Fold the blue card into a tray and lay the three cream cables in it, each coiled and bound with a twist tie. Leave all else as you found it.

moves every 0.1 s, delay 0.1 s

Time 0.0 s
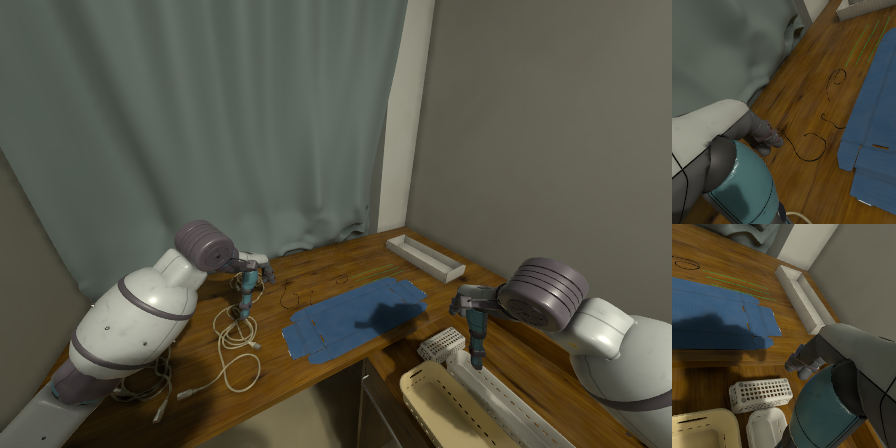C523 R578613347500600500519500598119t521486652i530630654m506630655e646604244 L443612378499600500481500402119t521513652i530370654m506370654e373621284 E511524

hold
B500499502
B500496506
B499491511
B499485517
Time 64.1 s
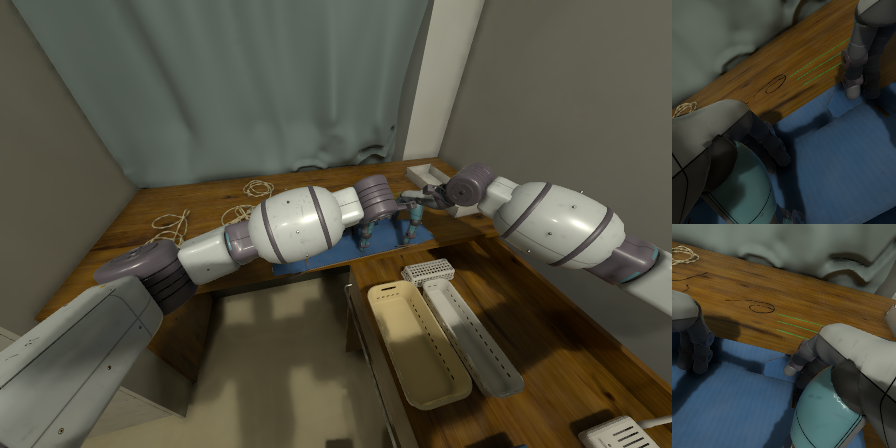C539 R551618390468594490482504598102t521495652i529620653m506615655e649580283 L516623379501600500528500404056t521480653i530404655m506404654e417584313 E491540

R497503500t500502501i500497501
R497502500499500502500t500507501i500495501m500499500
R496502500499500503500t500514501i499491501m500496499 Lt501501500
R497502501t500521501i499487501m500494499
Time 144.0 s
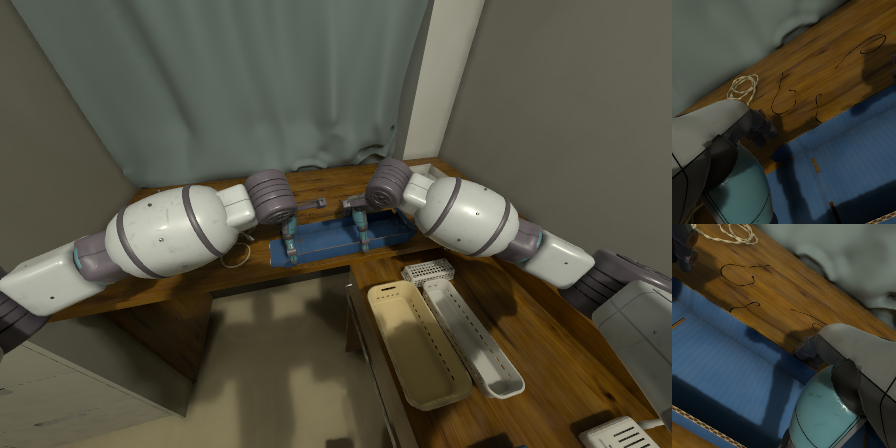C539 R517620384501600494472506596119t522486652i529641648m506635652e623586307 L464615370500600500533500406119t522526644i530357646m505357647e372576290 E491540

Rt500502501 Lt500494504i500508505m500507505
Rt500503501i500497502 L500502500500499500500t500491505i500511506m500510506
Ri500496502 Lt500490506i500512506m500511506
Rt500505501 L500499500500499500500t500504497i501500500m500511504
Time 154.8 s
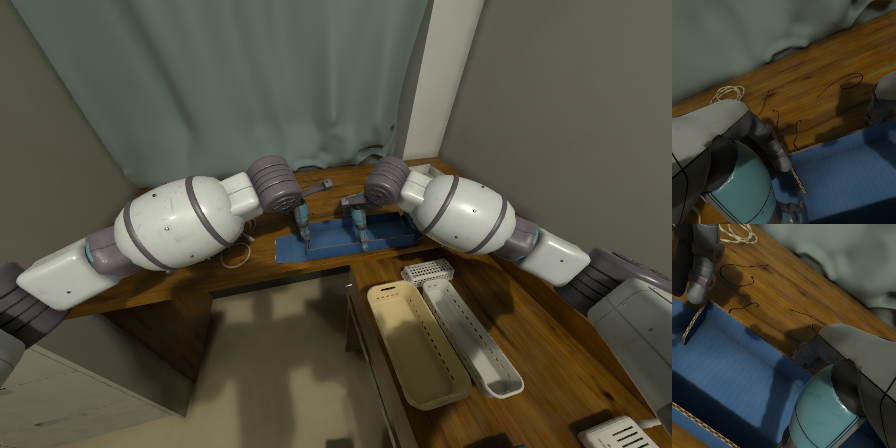C539 R516619385502600493472507596119t521484651i529635651m506627655e622586309 L475609375517599504532498405040t521472653i530412655m506412655e375577293 E491540

R496504507t502539506m500490501 L476501502498499506500e490489496
R496504508 L477500502499499506500
R496503508t502540506i499478506m500489501 L478501502499500505500
R496503508 L478500501498500505500
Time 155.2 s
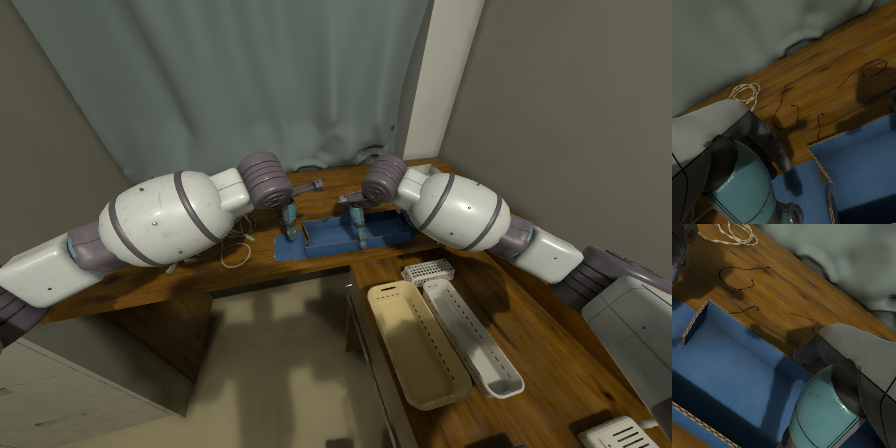C539 R515619387502600493472507596119t521485651i530635651m506627655e620586310 L465608375507600502534500406040t521472653i530412655m506411655e372573291 E491540

R496503507500500500500t503542506i499477506m500488501 L477501501498499506500
R497502505 L483501501
R498502503t503544506m500487501 L493501501
L499500501500500501500
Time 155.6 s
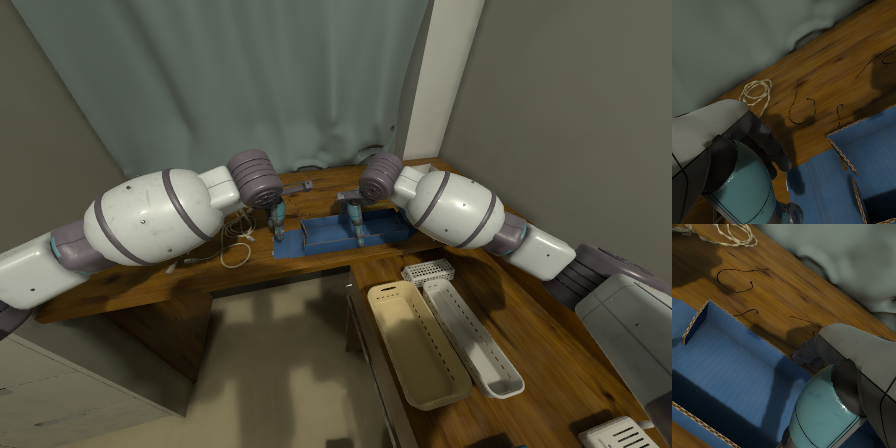C539 R514619389502600493471508596119t522485651i529633652m506627655e618586311 L456608375501600500535500406040t521472653i530412655m506411655e369571289 E491540

Rt503546505i499477506m500486501
hold
R500502501500500501500t503548505m500485501 L498500500502504499500
R500501501t502549505i499475507 L497497499504511498500e484496485
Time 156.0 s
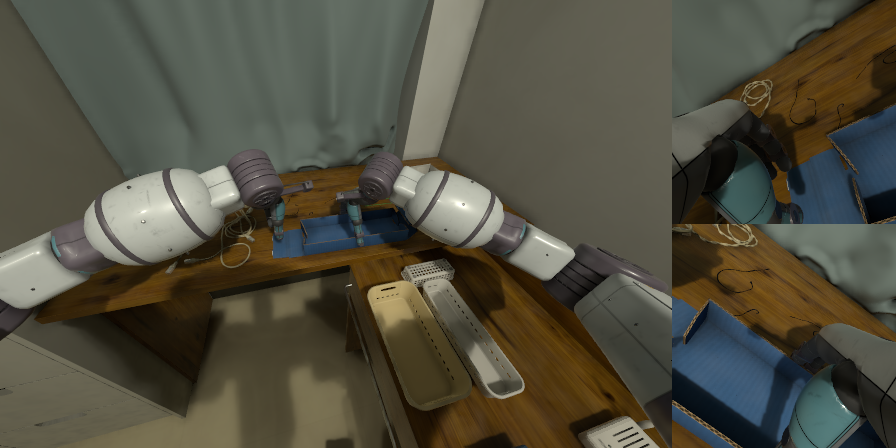C539 R513619389502600493471508595119t522486652i529634652m506628655e617586311 L456608375500600500534500406040t521472653i530412655m506411655e369571289 E491540

R501499501500500502500 L495495499506517498500
R501498501500500502500 L496494499508518497500
R501498500500500502500 L496495498508518497500
R501497500500500502500 L496494498508518497500
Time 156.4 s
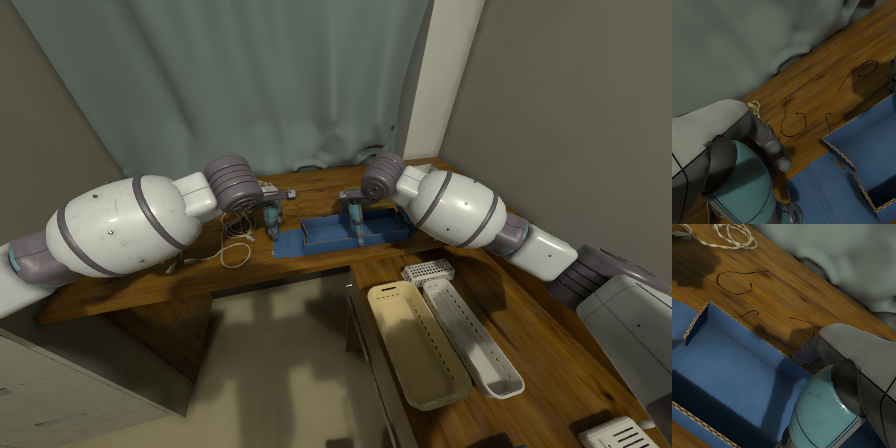C540 R514619390500600492471508595119t522485652i529636651m505627655e618587310 L455606375504600509512508401040t521472653i530412655m506411655e362570281 E491540

R501497501500500503500 L495494499507518497500
R501496501 L495495499507519497500e480495475
R502497500499500502500 L495495499507519496500
R502497500499500502500i499475507 L495494499508518496500
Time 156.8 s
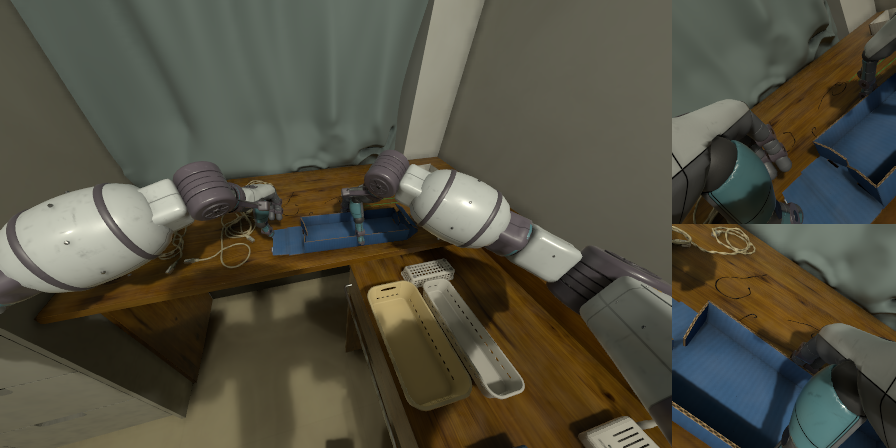C540 R514617390497600492471507595119t522485652i529636651m505627655e619586310 L453604375510598517486518403040t521472653i530412655m506411655e353569271 E491540

R501497501500500503500 L495494499508518496500
R501497501 L496494499507518497500
R501497500500500502500 L495494500507519497500
R501497500499500502500 L495495500507519497500
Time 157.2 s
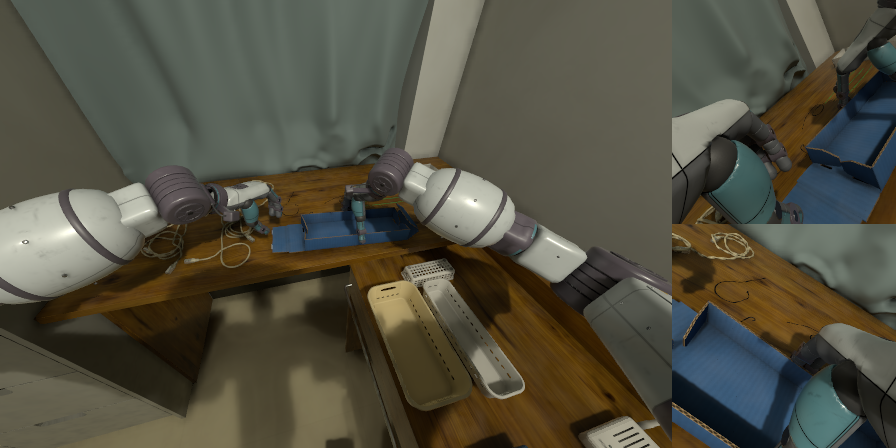C539 R514616390494599492470506595119t522485651i529636651m505627655e621586309 L452601375519595523462529412040t521472653i530412655m506411655e347567263 E491540

R501498500499500502500 L495495500507518496500e491489487
R501498500499500502500 L496494500507518496500
R501498500500500502500t501551505i499476507m501486501 L494494500507518497500
R501498500500500502500 L494495500507518497500
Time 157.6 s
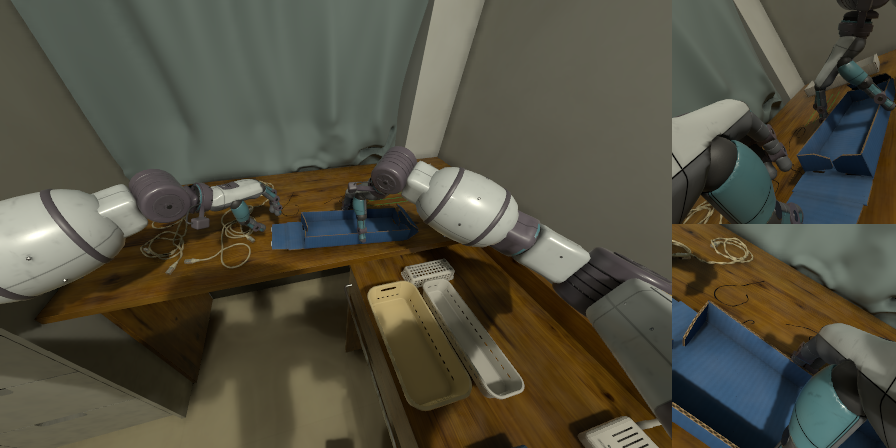C540 R515615390491599491470506595119t522484651i529636651m505627655e621586308 L451600375529592526445538426040t521472653i530412655m506411655e344564258 E491540

R501497501500500502500 L495496501507517497500
R501497501499500502500 L496499501506516497500
R501498500499500502500 L497507501505513497500
R501499500 L497515500504510498500
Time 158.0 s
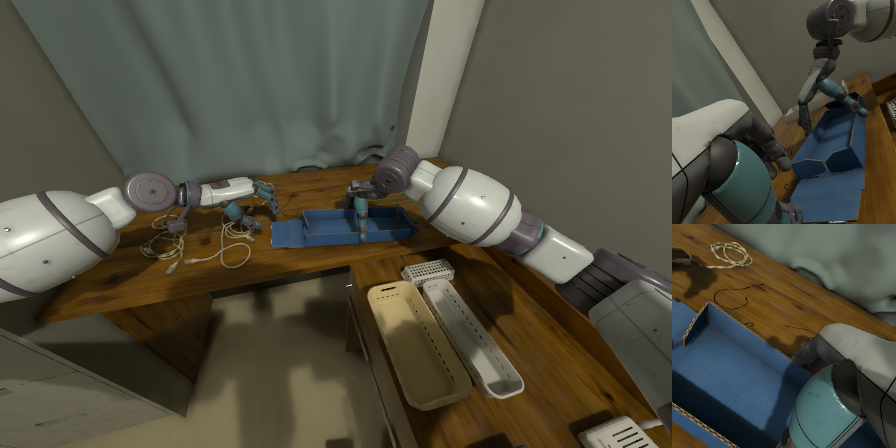C539 R515614390489599490470506595119t522485651i529636651m506627655e622586308 L449598375538588527430547446040t521472653i530412655m506411655e344567256 E491540

L498523500502506499500
L500527501e504513500
L505526501
L510520502
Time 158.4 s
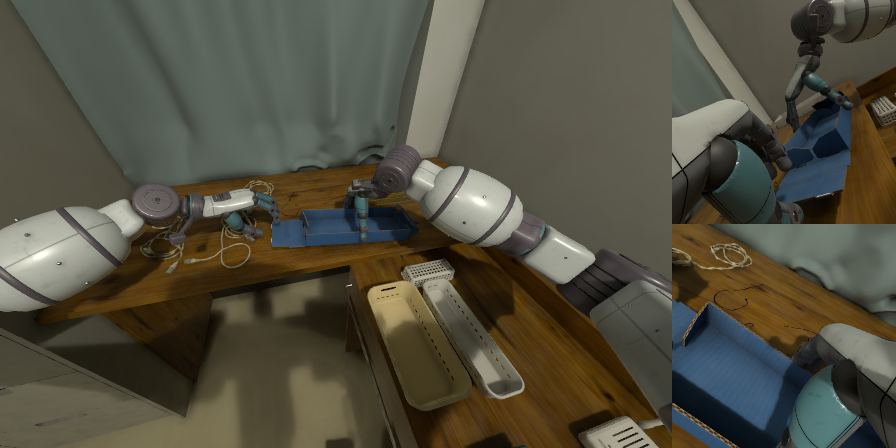C540 R515614390488599490470506595119t522485651i529636651m506627655e623586307 L449608375543587526426550454040t521472653i530412655m506411655e346575256 E491540

Rt502552505i499477507 L515512503
L518504504
L518493504
R500500500500500501500 L515483503
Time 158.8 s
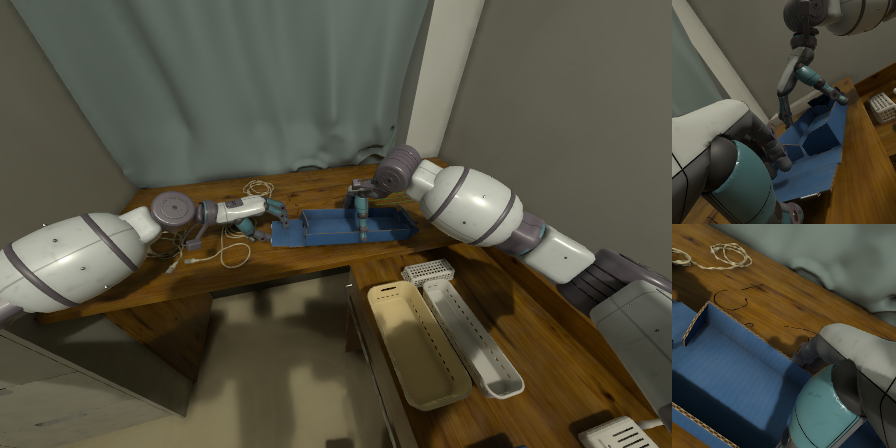C540 R515614390488599490470506595119t522485651i529636651m506627655e623586307 L455612376543587526426550454040t521473653i530412655m506411655e349577259 E491540

L512475502e500486510
L512473502e500484510
L515473502e502485512
Ri499479506m501485501 L518475503
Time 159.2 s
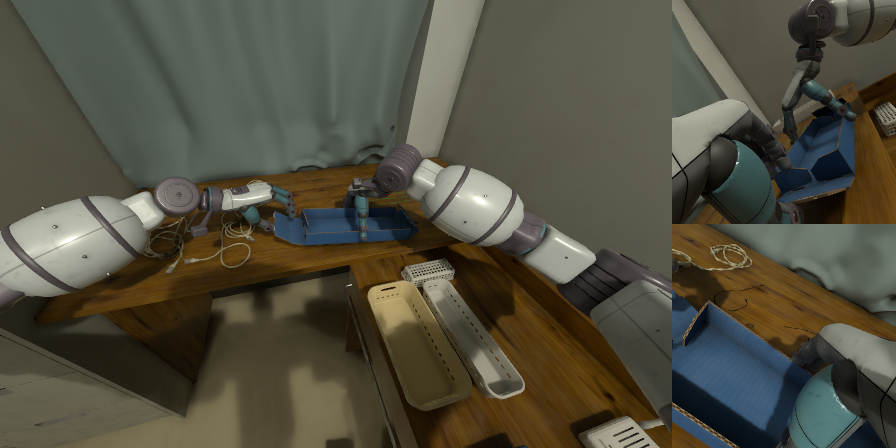C539 R515613390487599490470506595119t522485651i529636651m506627655e623586307 L460603377543587526426550454041t521473654i530412655m506411655e349573263 E491540

R500502500 L521479504t501498500
L524482506i500501500m500501500
R500503500500500499500 L522488504500501500500i500504500m500505500
R499505500501500498500 L518493503i500501500m500501500
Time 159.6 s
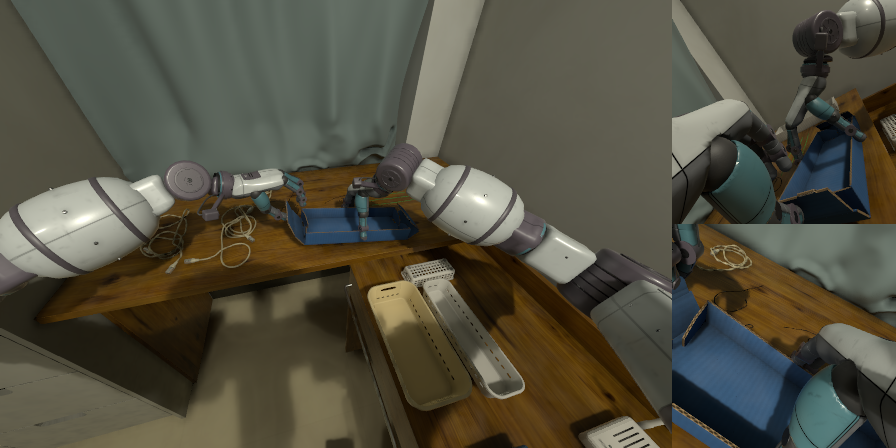C539 R515613390487599490470506595119t522485651i530637650m506627655e623586307 L468594379543587526426550454041t521474654i530412655m506412655e352568270 E491540

R497508499501500496500 L505500499500502501500t501487498i500506499m500503499
R495512499502500493500 L492507495499504502500t502474493i500513496m500506497e498501496
R494513499502500491500t503553505i498479507 L479512493499505502500t502477494e494504489
R494511499502500492500 L472514492499505501500t501485496i500509498m500506498e492507485
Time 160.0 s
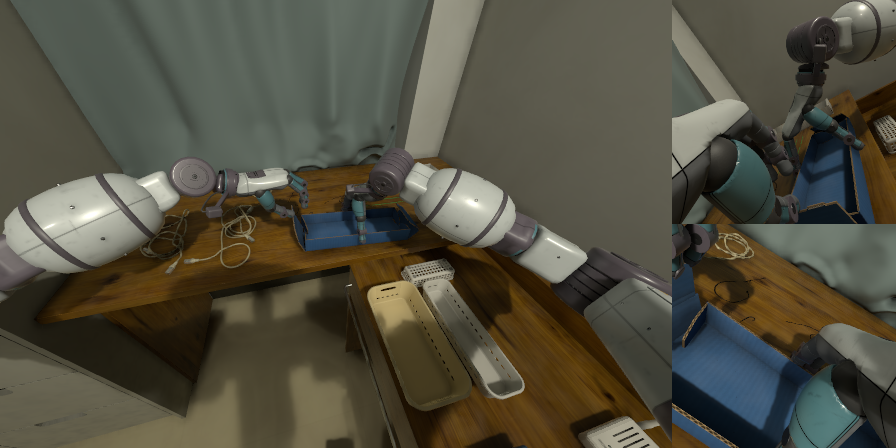C540 R514616390493599491470507595119t522485651i530637650m506627655e621587309 L471593379542588524424548457025t522463652i530420653m506416654e353568272 E491540

R497507499501500495500 L465516491499504501500i500504499m500504499e490510480
R498503500501500498500 L461514492500504500500t498516505i500491503m500497502e489509478
L458515492500504500500e489508477
L456516493500504500500i500491503m500496502e491508479
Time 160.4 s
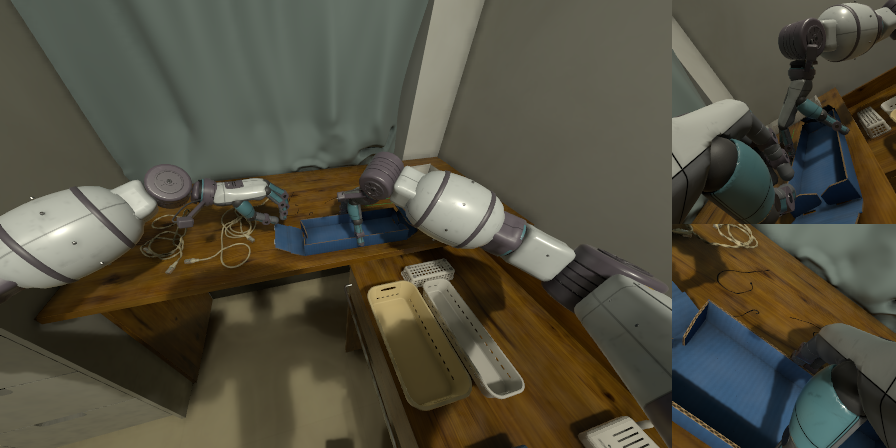C539 R513619390502600493471507595119t522485652i529637651m506627655e618587311 L457599375542588521421547461007t523451649i530427652m506421652e349571264 E491540

L467512495499503500500e494505485
L484506498
R500503500
L501500501500500501500
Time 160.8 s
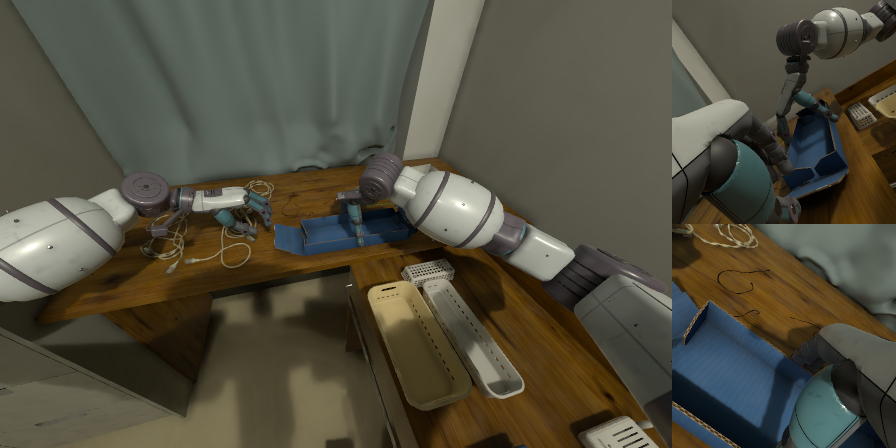C539 R513619390502600493471507595119t522485652i529637651m506627655e618587311 L444604372544588519419547464028t521466653i530418655m506418654e347574257 E491540

hold
hold
L497510500
L492526499
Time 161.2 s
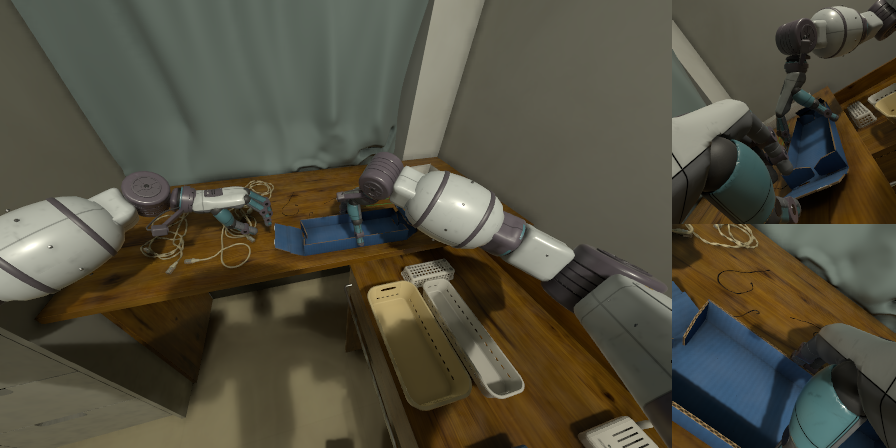C539 R513619390502600493471507595119t522485652i529637651m506627655e618587311 L444604373543588519419547465028t521466653i530418655m506418654e347574258 E491540

L492537499
Rt503553504m500484501 L497536500e503514496
L506526502e504509502
L514515504e505504507
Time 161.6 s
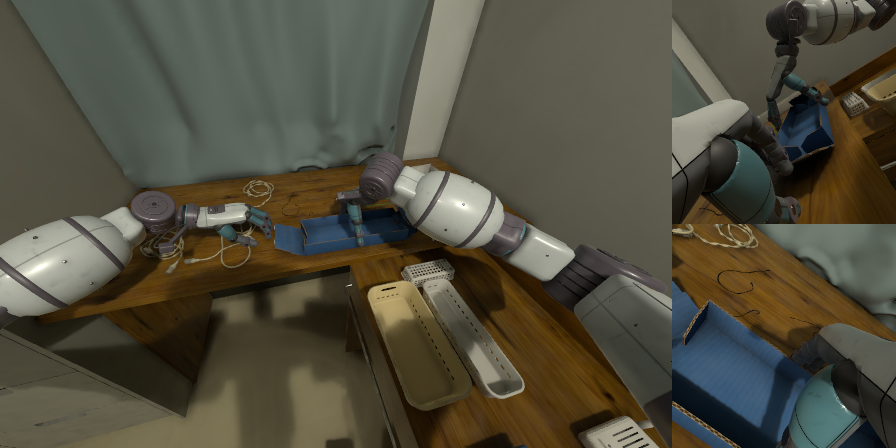C539 R513619390502600493471507595119t522485652i529637651m506627655e618587311 L442616372543588519419547465028t521466653i530418655m506418654e348579256 E491540

L521504505500501501500e507502512
L524497506499502502500
L527495505498503504500i500495501
Rt507553504m502483501 L528495506497504506500i501492502m500494503
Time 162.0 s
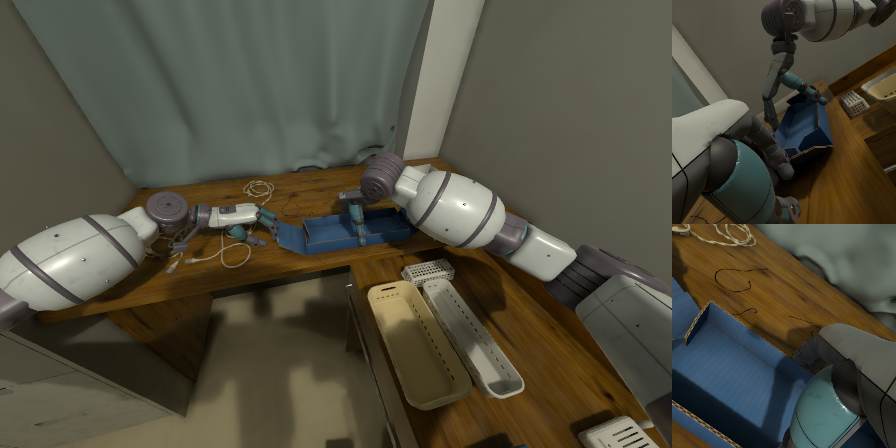C539 R514619390502600493471507596119t519486652i527637650m504628655e618587311 L448618374543588519419547465022t521466653i529425653m506423652e350580260 E491540

L530497506496505508500i501488503m500491504
L532501507495505511500i501486503m500489505
L533503507494505513500i501485503m500487505e518481536
L526493508495505513500i500494501m500494503e517475535
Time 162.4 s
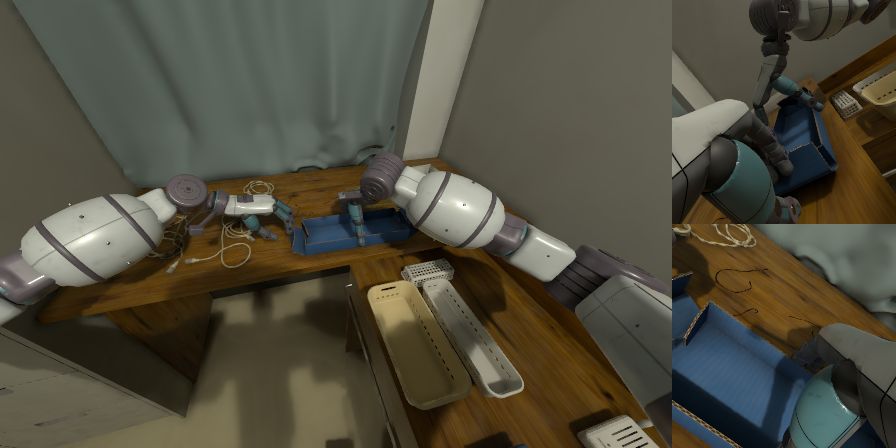C539 R514619390501600493472507596119t520486652i528637650m505628655e618587311 L457613376536592514413539468028t521466653i530418655m506418654e354576270 E491540

L521488506496504512500m500501500
L521491505496503511500m500504498
L522497505496501512500i500499501m500505498
L522506505496500513500
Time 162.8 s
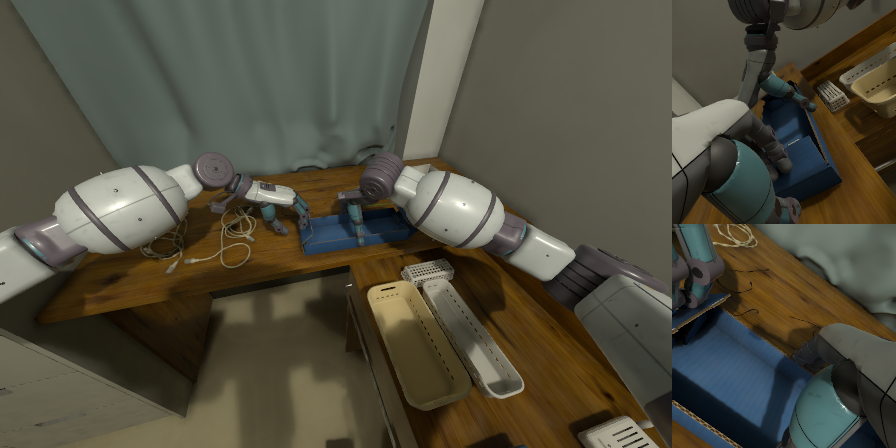C539 R514619390502600493471507595119t522486652i528637650m505628655e618587311 L468610378519598506406520472031t521466653i530414655m506416655e361567282 E491540

L518513504496500512500i500501500
L513517503497500512500
L506518502497500510500e513490515
L501518501498500508500i500501499
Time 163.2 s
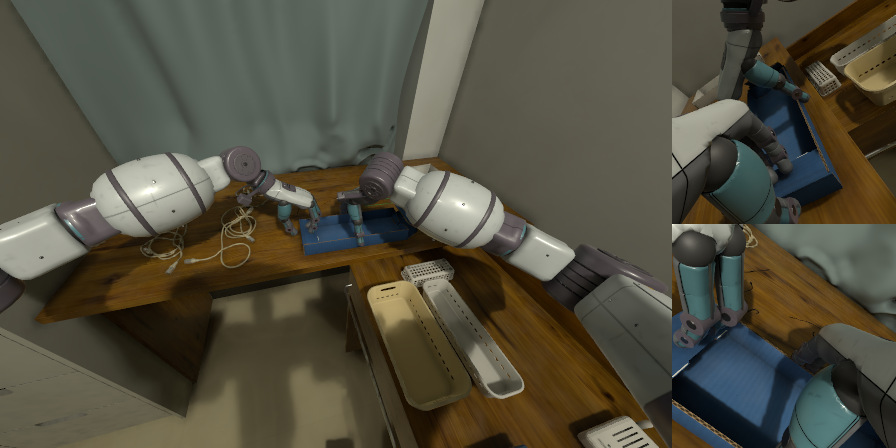C539 R513619390502600493471507595119t522486652i529637650m505628655e617587311 L474614380502600501404502471027t521466653i530415655m506422652e369562292 E491540

L497517500i500502499m500494503
L496514500498500502500m500493504
L496510500i500501500m500496503
Lm500499502
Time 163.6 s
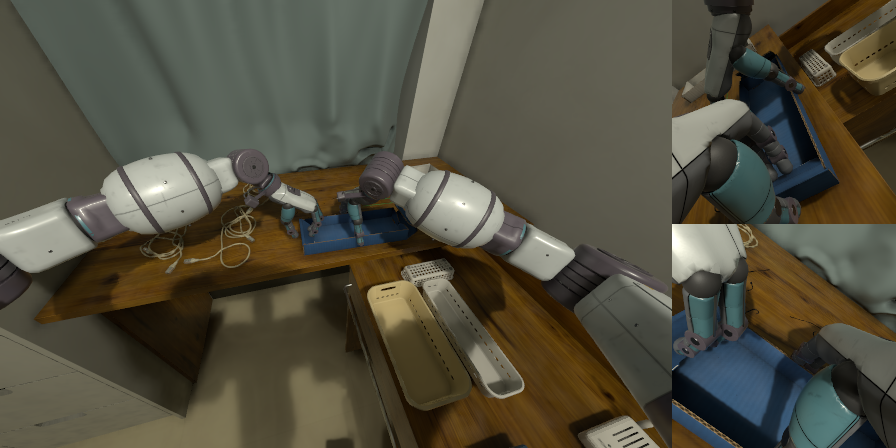C539 R513619390502600493471508595119t523486652i529638650m506628655e617587311 L474617380497600500404497471030t521466653i530417654m506415654e371560295 E491540

Lm500502501
Li500499500m500501501
Rt503554504 L499507501499502501500t500497500m500502499
L500510502499504502500t500496500
L500511502498505502500
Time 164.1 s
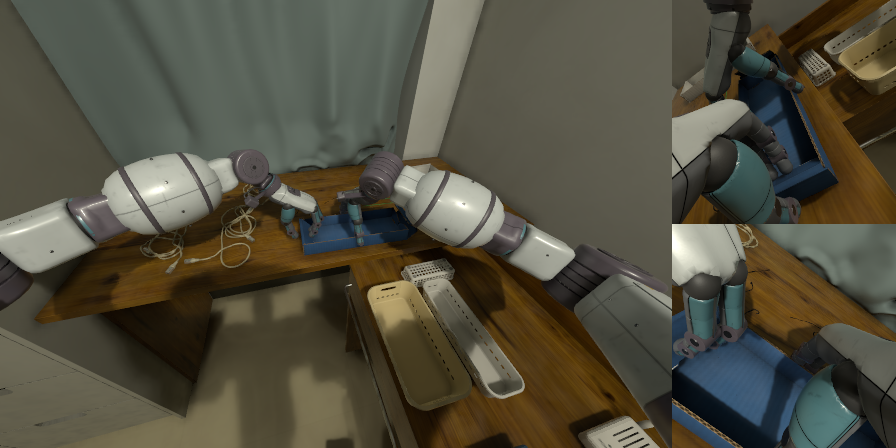C539 R513619390502600493471508595119t523486652i529638650m506628655e617587311 L473617380497600500404497472031t521466653i530417654m506413656e372560295 E491540

L498508502t500497500
L496506501499501501500t500497500m500501500
L496505501t500497500
Lt500497500i500500501
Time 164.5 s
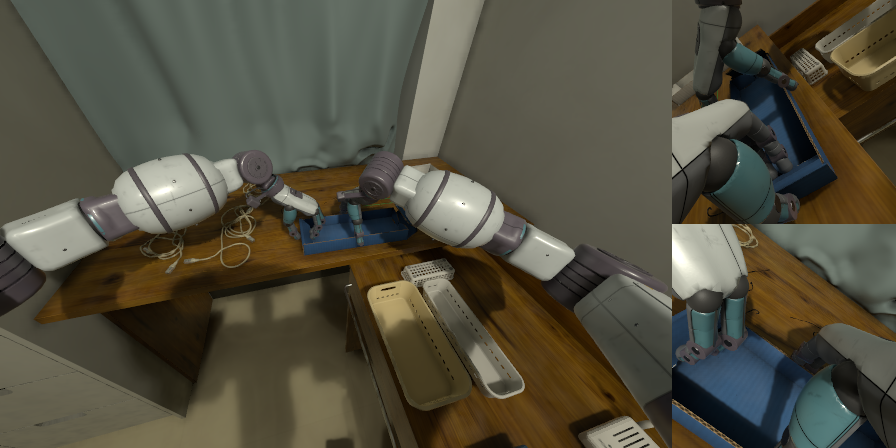C539 R513619390502600493471508595119t523486652i529638650m506628655e617587311 L474620380496600499403495477027t521462653i530416654m506413655e374561296 E491540

Rt502554504i500478507 L496504502t500497500
Lt500496499i500504499m500503499
L496505502500501500500
L496506502500501501500i500505498
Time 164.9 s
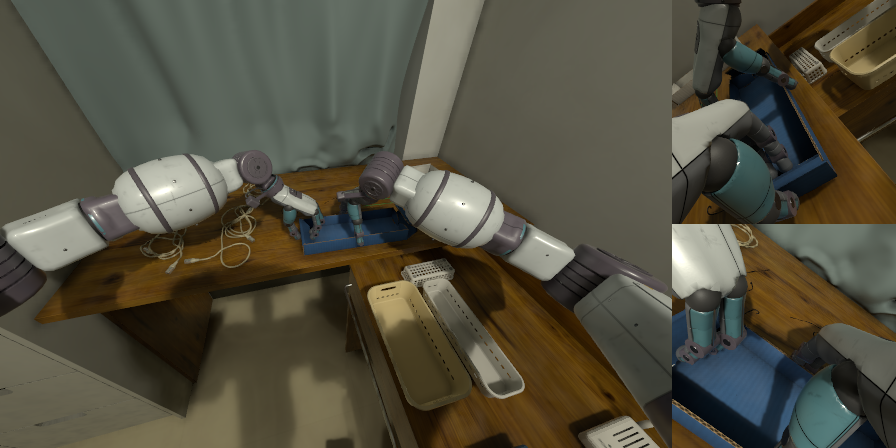C539 R513619390502600493471508595119t523486652i529638650m506628655e617587311 L473620380495600499403495477024t522459653i530414655m506413655e374561297 E491540

L497506502
L498506502499499502500
L498507501499499502500
L498507501499500502500
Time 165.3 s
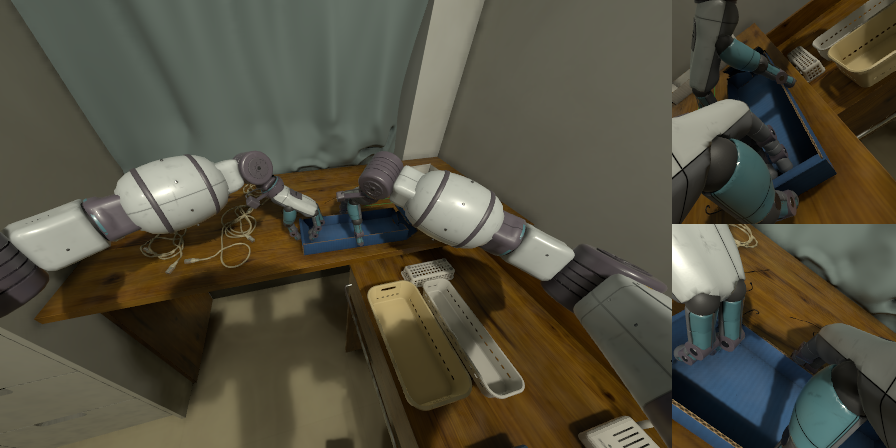C539 R513619390502600493471508595119t523486652i529638650m506628655e617587311 L473621381494600499403494478021t522458653i530416654m506415654e375562297 E491540

L498507501500500502500
L499508501500500503500
L499508500t500497499
L498507500499500502500t500496499i499503500m500501500
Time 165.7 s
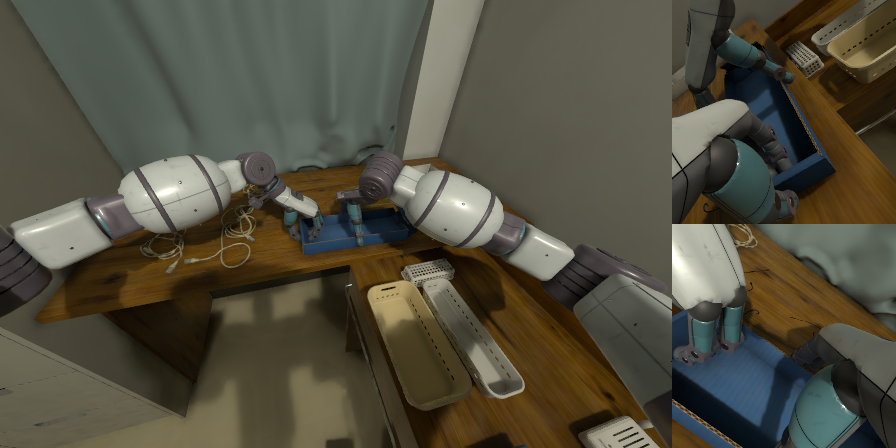C539 R513619390502600493471508595119t523486652i529638650m506628655e617587311 L473622381491600499403491478021t522458653i530417654m506416654e376561298 E491540

Rt501554504 Lt501495498
Lt501494498i500504500m500502500
Lt501493498i500505500
Rt500549504i499479507 Lt501492498i500505499
R500503500500500500500t500524505i500490504m500492501 L498505500500500500500t501491498i500506499m500502500
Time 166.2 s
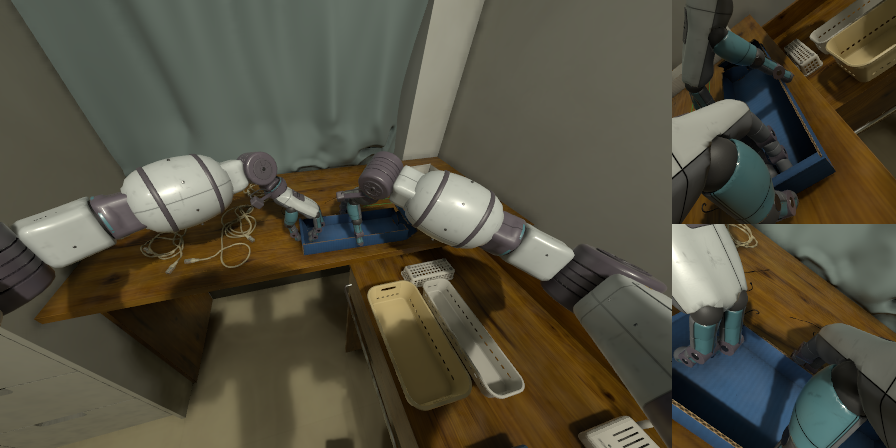C539 R513619390502600493471508595119t523486652i529638650m506628655e617587311 L473623381490600498403490478020t521458652i530418654m506416654e376561298 E491540

Rt500499500i500501500m500500501 L498503500500500499500t501490497m500503499
Rm500501500 L498501500500500499500t501489497i500507499m500503499
Rt500499500i500501500 L499499501500500499500t501489497m500504499
Ri500501499m500501499 L501497501501500498500
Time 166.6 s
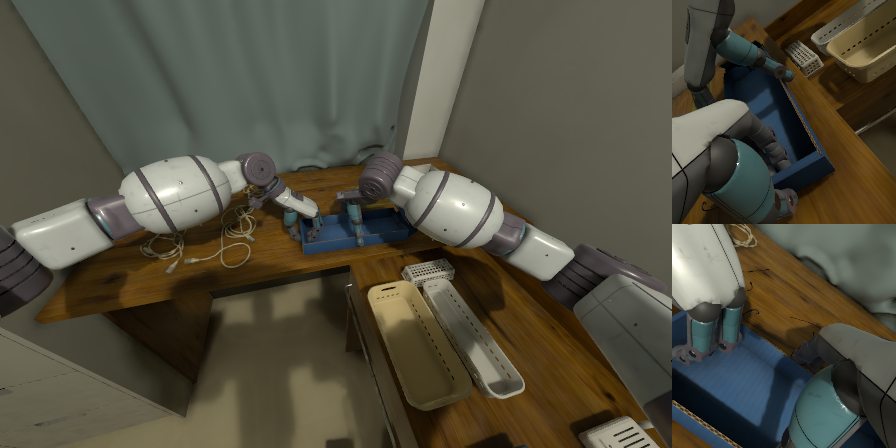C539 R513619390502600493471507596119t522483651i529639650m506629655e617587311 L473623381492600498403492478016t522455652i530420654m506418654e375562297 E491540

Rt501500500i500502499m500502499 L502495500501500497500t500495499i500503499m500501500
Rt501498498i501504497m500504498 Lt500498500i500501500m500499501
Ri501504497m500504498 L501497500t500499500i500499500
Rt501499498 Lt500500499i500498501m500498501
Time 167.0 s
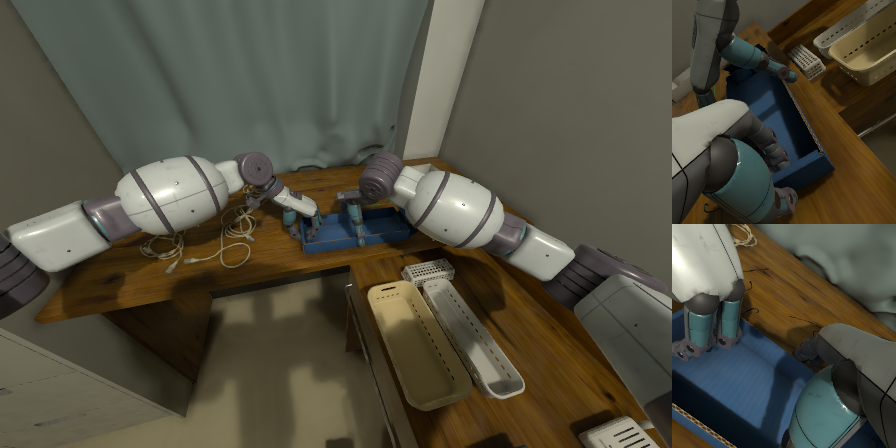C540 R514619390502600493472508596119t522480650i529642648m506631654e618587311 L473622381494600499403494478013t522455652i530422654m506420653e374562296 E491540

Rt501502499m500500499 Lt500501500i500498500
Rm500499500 Lt501490497i500505499m500502499
Rt499505502i500490504m500498501 Lt502479493i499513496m500506497
Rt498512504i500485506m500495501 L499501500m500507497
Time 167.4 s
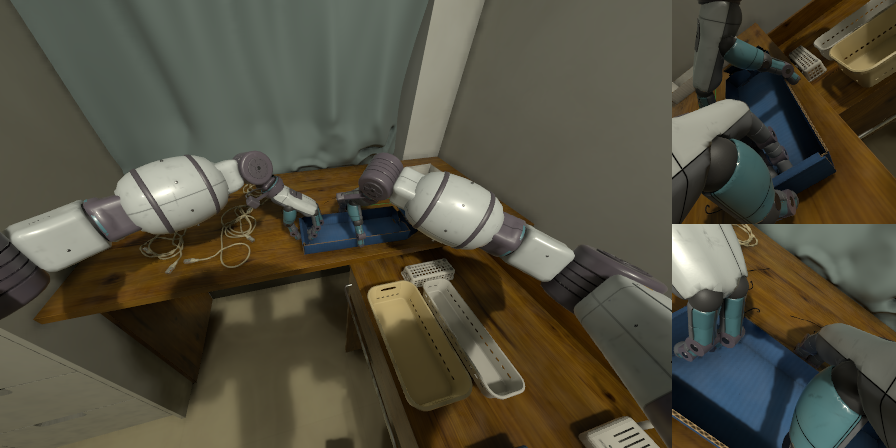C540 R513619389502600493471508595119t523479647i529645645m506634652e617587311 L473621381495600499403495478019t521458653i530419654m506418654e374562296 E491540

Rt499524506i500479507m500491501 Lt502481493i500513496m500506498
Rt500532506i500479507m500489501 L500500500i500513496m501506499
Rt502528505i500486504 Lt502484494i500513496
Rt502519503m500491501 L500499500t502483494i499512496m500505499
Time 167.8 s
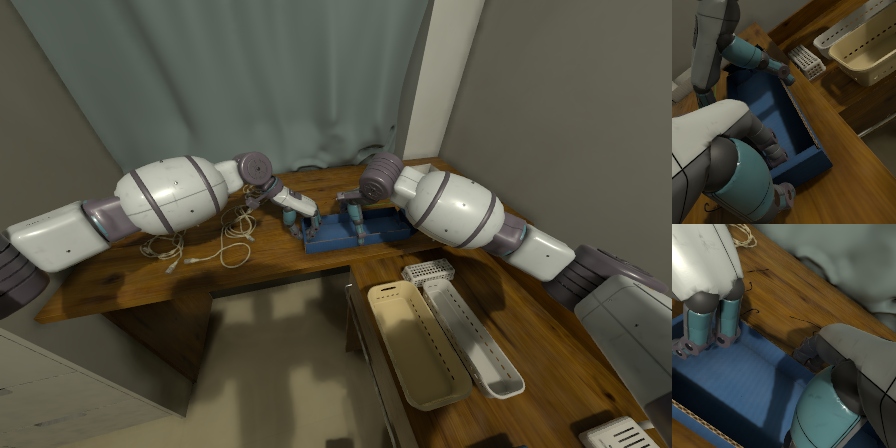C540 R513619390501600493471507596119t520490651i529631651m505630653e618587311 L473622381495600499403495478005t522449650i530425653m506423653e374562296 E491540

Rt502516503i500492502m500492501 Lt502481493i500513496m500505498
Rt502512503i500495502m500493501 L500499500t503480492i500514495m500506498
Rt502507502i500498501m500497501 L500499500t503479491i500516494m500507497
Rt503503501i500501500m500499501 Lt503478491m500508497
Rt503500500i500503499m500501500 Lt503477490i499517494
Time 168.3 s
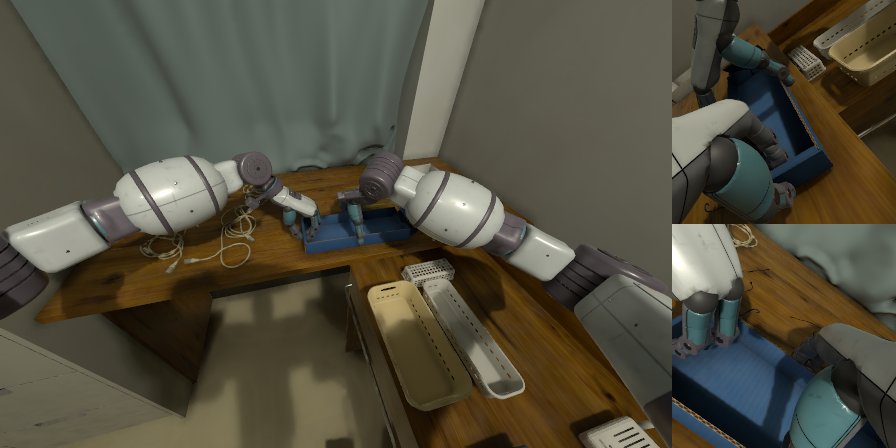C540 R513619390502600493471508595119t521489651i529633650m505630653e618587311 L473621380495600499403495478004t522449651i530425653m506424653e374562296 E491540

Rt502498499i500504499
Rt502498500i501502500m500499501 Lt503475489i499518493m501508497
Rt501497499m500499500
Rt500498500 Lt503473488i500520492m501509496
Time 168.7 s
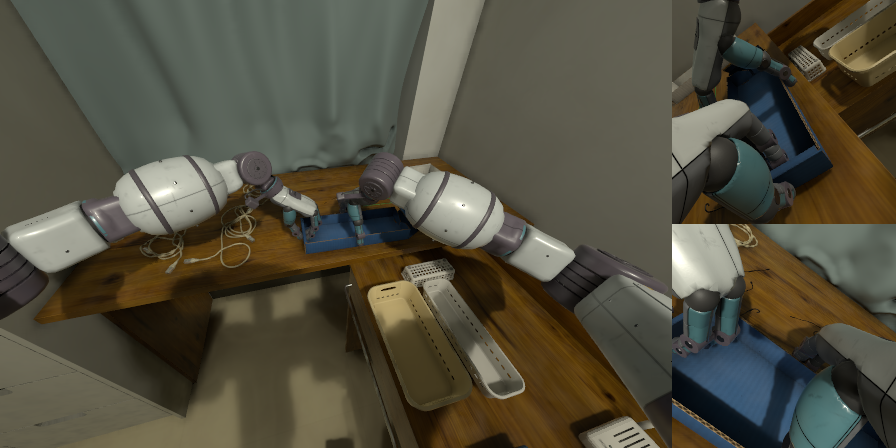C540 R513619389502600493471507595119t523486650i529637649m505631654e618587311 L473621380495600499403495478003t522449651i529425653m506424653e374562296 E491540

Rt500498500m501500500
Rt498498499m501501500 L499499500t504472487i500521492m500510496
hold
Rm500501500 Lt504470486i499522491m500511496
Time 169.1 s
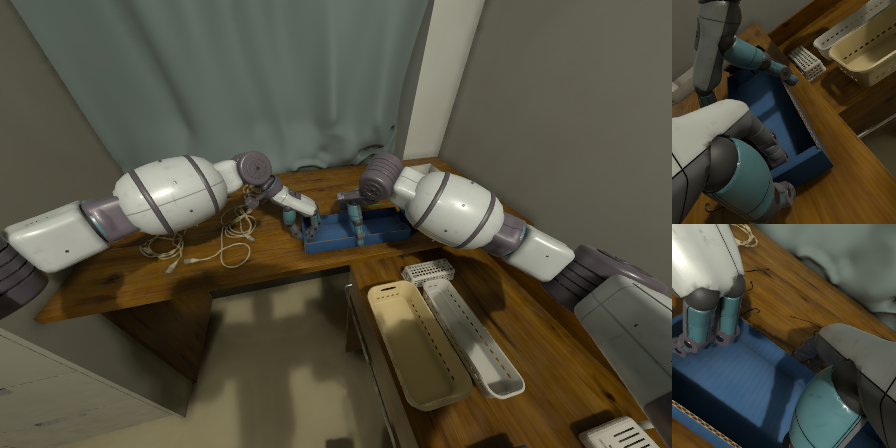C540 R513619389502600493471507595119t522483650i530637650m506631653e618587311 L473621380495600499403495478003t522448651i530425654m506424653e374562296 E491540

Rt500499500
Rt500498500i500498501m500504498
Rt500499500i500499500m500498501
Rt500503502m500495501
Rt500507503m500495502
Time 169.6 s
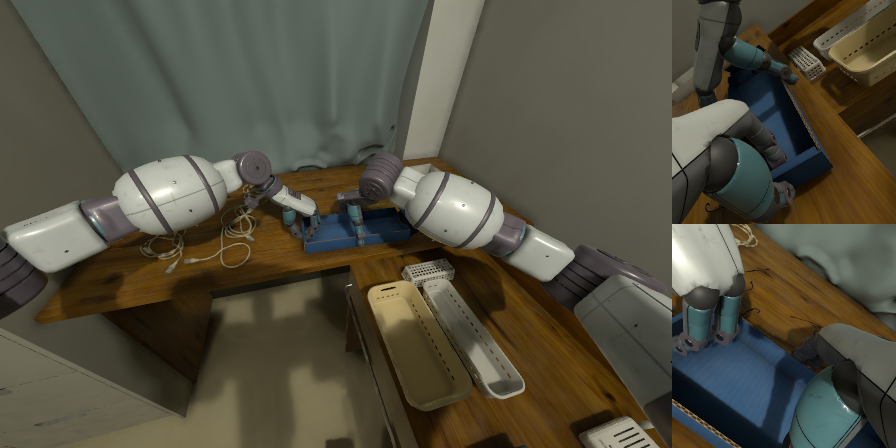C540 R513619389502600493471507595119t521482649i530636650m506634653e618587311 L472621380495600499403495478003t521448651i528425654m506424653e374562296 E491540

Rt500510504i500501500m500496501
Rt500508502i500496502m500499501
Rt500522504i500485504m500492501
Rt501537504i499475506m500486501 L501500500
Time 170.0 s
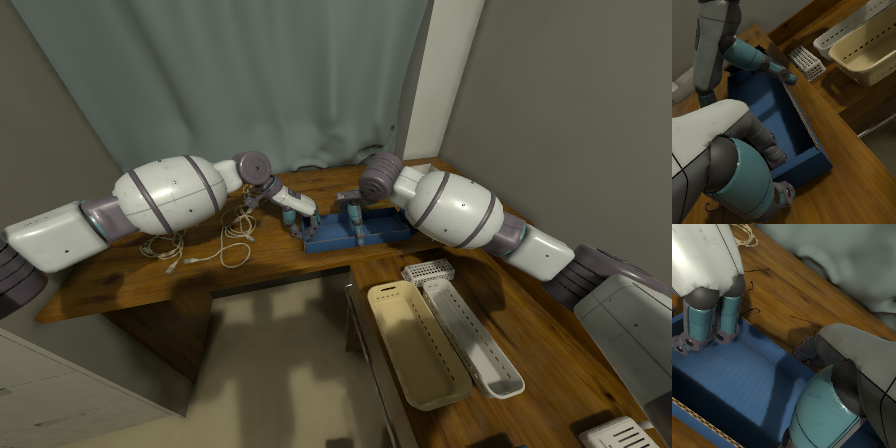C539 R513619389502600492471508595119t521484651i530637649m506631654e618587311 L472621381495600499403495478003t521448651i528425654m506424653e374562296 E491540

Rt501538503i499475505m500484501
Rt501537503i499477505m500483501
hold
hold
Rt502535503i500479505m500484501
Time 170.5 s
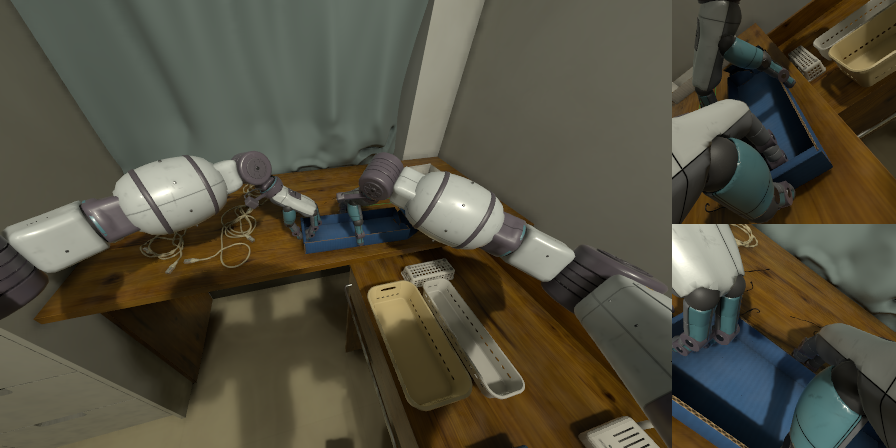C539 R513619389502600493471507595119t521489652i529632651m506629654e618587311 L473621380495600499403495478003t521448651i528425653m506424653e374562296 E491540

L500500500
Rt502536503i500477505 L500501500500500501500
L500502500500500502500
L501503500
L501503500499500502500
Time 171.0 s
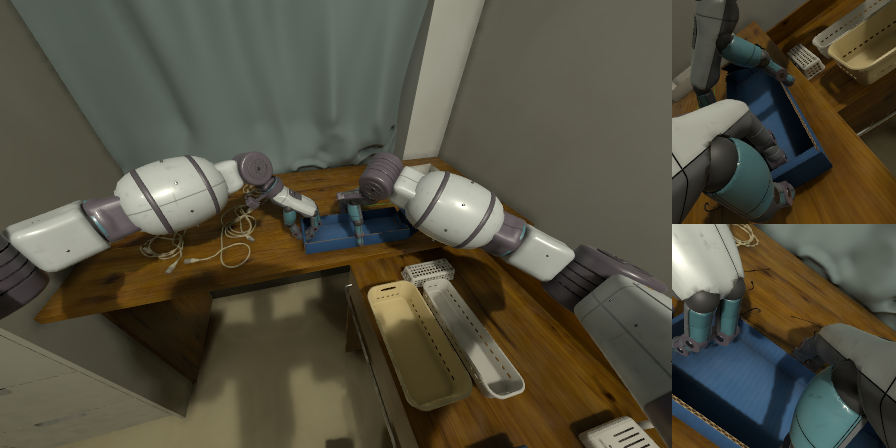C540 R513619389502600492471508595119t521489652i530633651m506630654e618587311 L473622380494600499403494478003t521448651i528425653m506424653e374562296 E491540

L501504500499500502500
L500504500499500502500e503495503
L500506500499500502500
L500507500500500502500
